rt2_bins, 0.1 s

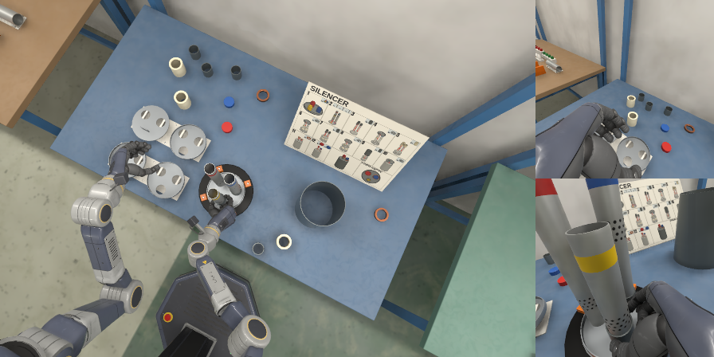R 545 133 54, 46 54 -71, 76 -65 1, 22, tips 15 20 124, 15 70 125, 6 45 62, -10 43 56, -22 42 51. L 549 319 335, 52 -37 -77, -58 -82 0, 49, tips 15 -15 124, 21 -79 125, 4 -79 126, -13 -79 121, -27 -81 109. Base. Camera 494 -79 1260, 16 7 -98, 45 -89 1

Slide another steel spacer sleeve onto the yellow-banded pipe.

0 128 127 127 128 128 128 235 128 128 128 128 128 128 128 128 128 128 128 128 128 128 128 128 128 128 128 128 128 124 128 128 128 128 128 128 128 128 128 128 128 128 128 128 128 128 128 128
